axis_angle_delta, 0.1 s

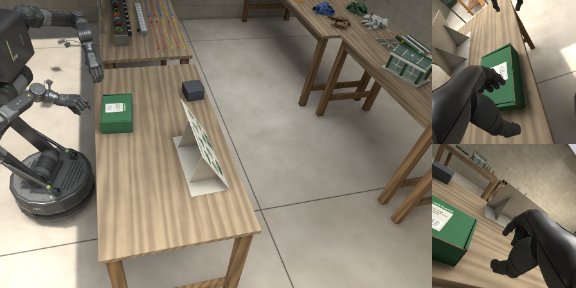R 415 -179 196, 46 11 -88, 87 12 47, 32, tips 15 14 125, 15 79 125, 7 43 74, -10 40 66, -22 39 60. L 370 120 194, -2 3 -100, -54 84 3, 78, tips 15 0 125, 21 -93 125, 4 -93 125, -12 -94 122, -27 -95 107. Base. Camera 1044 -1487 1324, 2 72 -70, 99 5 9

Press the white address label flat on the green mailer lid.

right position: 0.0 0.0 0.0; rotation: -0.96 0.22 -0.16 0.1; gripper: 3.2; thumb: 0.0 -0.1 0.0; index: 0.0 0.0 0.0; middle: 0.0 0.0 -0.1; ring: 0.0 0.0 -0.1; little: 0.0 0.0 -0.1
left position: 0.0 0.0 0.0; gripper: 7.8; thumb: 0.0 0.0 0.0; index: 0.0 0.0 0.0; middle: 0.0 0.0 0.0; ring: 0.0 0.0 0.0; little: 0.0 0.0 0.0
